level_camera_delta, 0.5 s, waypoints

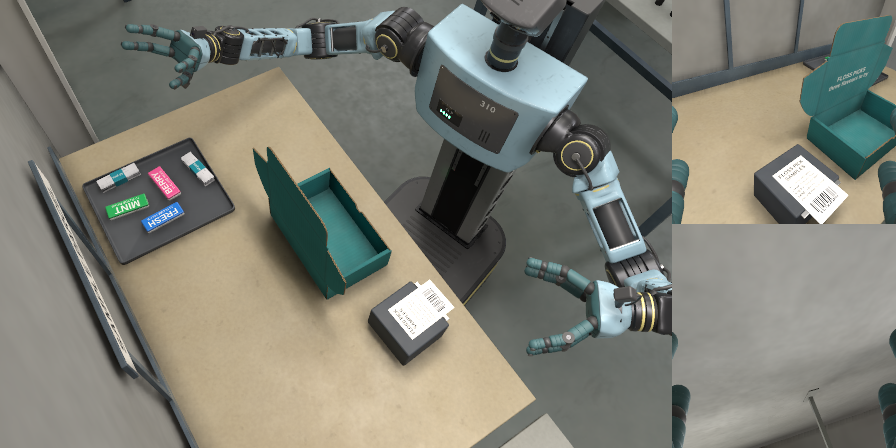R -314 796 801, -51 -51 -70, 76 11 -64, 112, tips 19 -66 131, 19 66 131, -19 66 131, -19 -66 131. L 354 817 313, -96 24 13, 12 -8 99, 112, tips 19 66 131, 19 -66 131, -19 -66 131, -19 66 131. Base. Camera 1133, 4 87 48, 100 -5 0

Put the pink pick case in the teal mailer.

R407617411355487322500t500500500i500500500m500500500r500500500 L500500499500500500500
